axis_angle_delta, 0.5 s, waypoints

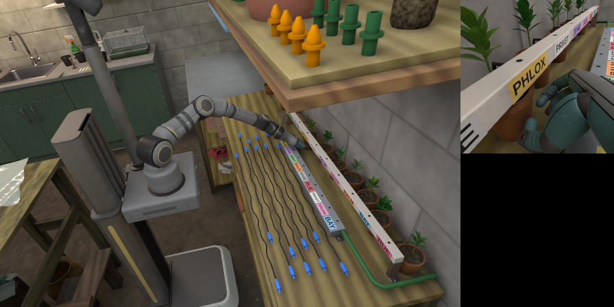R 681 151 28, 77 11 -63, 14 -99 0, 11, tips 14 23 90, 14 56 91, 5 37 62. Base. Camera 271 -851 814, 5 80 -60, 98 -16 -13

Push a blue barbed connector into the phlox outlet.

position: 2.3 0.0 -0.2; rotation: 0.30 -0.52 0.80 0.2; gripper: 1.1; thumb: 0.0 -0.1 0.0; index: 0.0 0.0 0.0; middle: 0.0 0.0 0.0
base: 0.0 0.0 0.0
